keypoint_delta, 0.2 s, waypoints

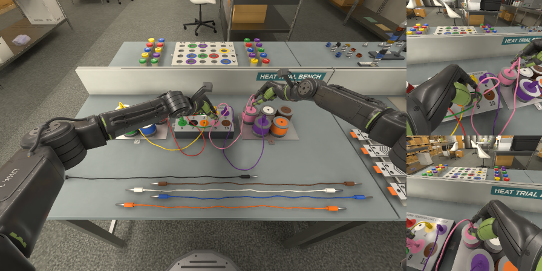R 211 477 582, -61 79 9, 10 -3 99, 2, tips 14 34 125, 18 57 127, 6 45 62, -10 43 56, -22 42 51. L 43 491 519, 62 78 5, 9 -1 -100, 3, tips 12 -33 125, 16 -56 127, 7 -45 63, -10 -43 56, -22 -42 51. Base. Head 0 50. Camera 590, 0 77 64, 100 0 0

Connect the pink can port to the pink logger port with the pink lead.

R500502500501500504500501495t502514496i501485495m500499500r500500500l500500500 L500502500500500504501500495t503486496i502515495m500500500r500501500l500500500 B500500500
